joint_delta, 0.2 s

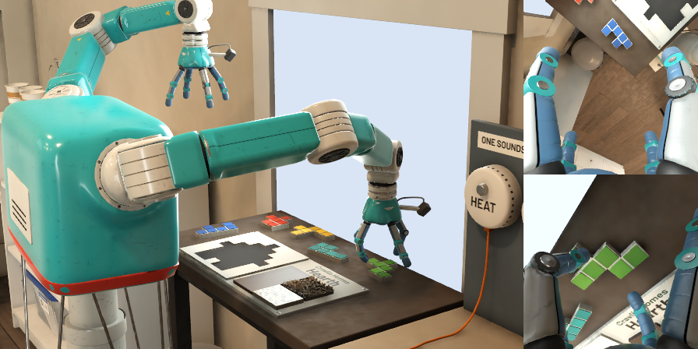R joints 97 31 -109 60 -63 66 41, 580 -162 47, 0 0 -100, -100 2 0, 63, tips 0 -38 123, 95 0 110, 0 38 123, -95 0 110. L joints 111 84 -77 112 -59 101 -35, 367 306 327, 0 0 -100, 0 -100 0, 126, tips 0 73 123, 73 0 123, 0 -73 123, -73 0 123. Torso joints 433. Base. Camera -405 -1605 699, 43 87 -26, 89 -45 -2

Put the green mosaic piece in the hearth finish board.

R478489495491491480500501t500500500i502500498m500500500r498500498 L500501500501500500500500 B500500500
